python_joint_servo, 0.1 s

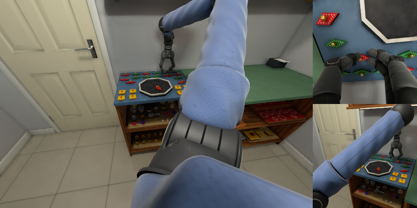R joints 0 120 -31 78 -66 36 50, 442 -1001 850, 1 1 -100, 89 46 1, 18, tips 0 -21 177, 15 20 178, -15 19 178. Torso joints 443. Base. Head -64 39. Camera 90 -86 1270, 34 -69 -63, -90 -44 0
arm.servo_j([0.004, 2.100, -0.544, 1.361, -1.144, 0.631, 0.870])
arm.gripper.move(0.018)
arm.move_thumb(0.000, -0.021, 0.177)
arm.move_index(0.015, 0.020, 0.178)
arm.move_middle(-0.015, 0.019, 0.178)
torso.move(0.443)
base.move(0.000, 0.000, 0.000)
head.move(-1.112, 0.680)

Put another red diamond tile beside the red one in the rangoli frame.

arm.servo_j([-0.078, 2.081, -0.518, 1.264, -1.128, 0.662, 0.804])
